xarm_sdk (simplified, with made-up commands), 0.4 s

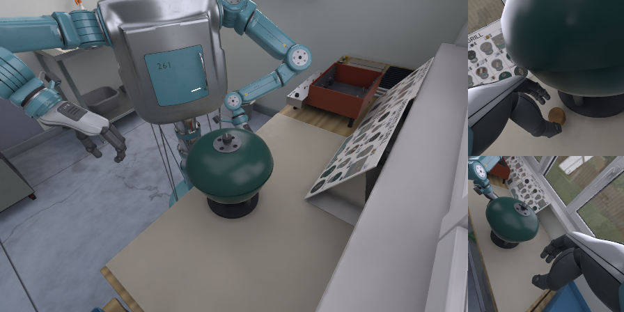R 481 -240 1142, -1 0 -100, 52 85 0, 39, tips 15 20 125, 24 73 125, 6 74 125. L 352 152 853, 15 -25 -96, -87 -49 0, 53, tips 15 -13 125, 24 -81 126, 6 -81 125. Base. Camera 962 -100 1492, -69 24 -68, 37 93 -5
right.set_servo_cartesian([480.7, -240.0, 1141.8, -180.0, -0.5, 148.4])
right.set_gripper_position(342)
right.move_thumb(15.3, 20.0, 124.6)
right.move_index(24.2, 73.4, 125.2)
right.move_middle(6.2, 73.9, 125.4)
left.set_servo_cartesian([351.6, 152.4, 853.3, -179.9, -17.0, -60.4])
left.set_gripper_position(473)
left.move_thumb(14.8, -12.9, 124.8)
left.move_index(24.1, -81.4, 125.6)
left.move_middle(6.3, -81.2, 125.4)
base.move(0.0, 0.0, 0.0)

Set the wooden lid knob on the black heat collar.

right.set_gripper_position(341)
right.move_thumb(15.5, 20.6, 124.6)
right.move_middle(6.1, 74.0, 125.3)
left.set_servo_cartesian([355.8, 147.5, 828.5, -179.9, -17.1, -60.4])
left.set_gripper_position(476)
left.move_thumb(14.8, -13.4, 124.8)
left.move_index(23.7, -81.3, 125.6)
base.move(0.0, 0.1, 0.0)
